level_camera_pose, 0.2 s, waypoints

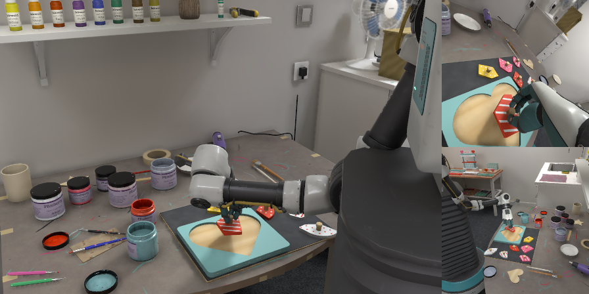R 22 585 907, 0 100 1, 58 0 81, 10, tips 15 33 125, 23 60 125, 6 57 125, -10 41 62, -21 40 57. Base. Camera 675, 0 40 92, 100 1 0
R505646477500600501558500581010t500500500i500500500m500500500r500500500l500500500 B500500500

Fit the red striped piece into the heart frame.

R510647473500600500571500570000t500504499i500498500m500498499
